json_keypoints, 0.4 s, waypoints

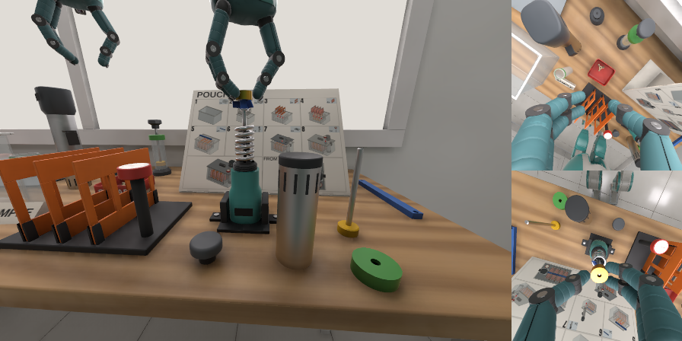R 466 -50 219, 1 -1 -100, -12 99 -1, 21, tips 0 -18 145, 12 20 147, -12 19 147. L 642 257 302, 0 -1 -100, 38 -93 1, 32, tips 0 25 146, 12 -24 147, -12 -24 146. Base. Camera 189 -16 167, 95 -17 -26, -17 -98 0
{"right": {"points": [465.0, -48.8, 339.2, 468.1, -70.6, 219.4, 463.2, -29.8, 218.9], "thumb": [0.0, -18.4, 145.2], "index": [11.5, 20.4, 147.2], "middle": [-11.5, 19.4, 146.7]}, "left": {"points": [641.2, 257.7, 422.4, 651.3, 232.6, 302.6, 631.7, 281.0, 302.2], "thumb": [0.0, 25.1, 145.8], "index": [11.5, -24.2, 146.7], "middle": [-11.5, -24.4, 146.5]}, "base": [0.0, 0.0, 0.000]}

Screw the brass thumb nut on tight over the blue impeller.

{"right": {"points": [465.1, -47.7, 339.0, 485.9, -63.9, 219.2, 445.6, -33.1, 218.8], "thumb": [0.0, -23.3, 145.1], "index": [11.5, 23.8, 146.8], "middle": [-11.5, 23.1, 146.6]}, "left": {"points": [641.1, 257.5, 422.5, 651.3, 232.3, 302.7, 631.5, 281.0, 302.3], "thumb": [0.0, 25.2, 145.0], "index": [11.5, -24.8, 146.3], "middle": [-11.5, -24.1, 146.5]}, "base": [-0.2, -0.1, 0.000]}
